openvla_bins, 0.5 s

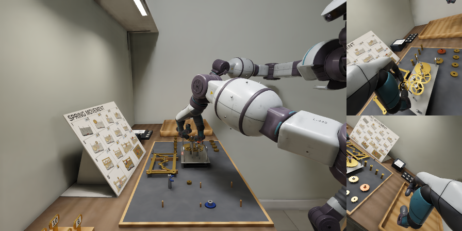R 190 -78 1323, 3 99 17, -100 4 -6, 19, tips 24 31 133, 25 86 135, 9 54 93. L 73 102 859, 14 96 24, 75 5 -65, 15, tips 24 -32 134, 26 -81 135, 9 -56 80. Base. Camera 357, -3 -99 -16

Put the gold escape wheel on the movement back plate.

128 128 128 128 128 128 41 128 128 128 128 128 128 128 128 128 127 135 130 129 166 134 1 128 128 128 128 128 128 128 128 128 128 128 128
